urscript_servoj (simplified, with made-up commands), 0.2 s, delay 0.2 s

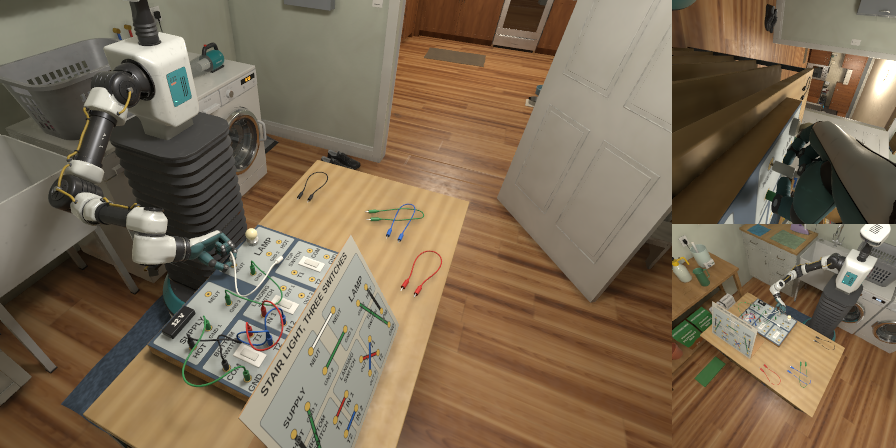R joints 11 55 91 108 -66 -134, 512 -378 57, 82 20 -54, -27 96 -6, 8, tips 15 31 106, 18 62 109, 7 45 63, -10 43 56, -22 42 51. Torso joints 367. Base. Camera 1027 -894 830, -29 68 -67, 91 41 3
servoj([0.1911, 0.9613, 1.5902, 1.8840, -1.1456, -2.3406])
rq_move(235)
set_thumb([0.015, 0.031, 0.106])
set_index([0.018, 0.062, 0.109])
set_middle([0.007, 0.045, 0.063])
set_ring([-0.010, 0.043, 0.056])
set_little([-0.022, 0.042, 0.051])
set_torso([0.367])
set_base([0.000, 0.000, 0.0000])

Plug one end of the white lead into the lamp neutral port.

servoj([0.1983, 0.9737, 1.5985, 1.8910, -1.1473, -2.3268])
set_thumb([0.016, 0.031, 0.106])
set_index([0.018, 0.065, 0.109])
set_middle([0.007, 0.044, 0.069])
set_ring([-0.010, 0.042, 0.060])
set_little([-0.022, 0.041, 0.054])
set_base([0.000, 0.000, 0.0003])
